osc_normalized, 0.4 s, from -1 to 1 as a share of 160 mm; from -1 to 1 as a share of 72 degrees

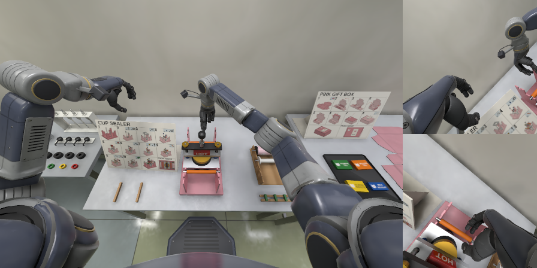R 561 -11 977, -57 2 -82, 82 -2 -57, 28, tips 15 26 124, 24 69 125, 7 68 125, -10 41 60, -22 40 55. L 502 272 1191, 25 -7 -97, -93 25 -26, 44, tips 15 -17 124, 24 -76 125, 6 -76 125, -10 -40 66, -21 -40 59. Base. Head 0 52. Camera 110 2 1509, 61 0 -79, 0 -100 0

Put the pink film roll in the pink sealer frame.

[-0.019, -0.513, 0.049, -0.001, -0.066, 0.006, 0.43, 0.000, 0.000, 0.000, 0.000, 0.000, 0.000, 0.000, 0.000, 0.000, 0.000, -0.004, 0.020, 0.005, -0.006, 0.022, 0.000, -0.003, 0.001, 0.000, 0.000, 0.000, 0.08, 0.000, 0.000, 0.000, 0.000, 0.000, 0.000, 0.000, 0.000, 0.000, 0.000, 0.000, 0.000, 0.000, 0.000, 0.000, 0.000, 0.000, 0.000, 0.000, 0.000]
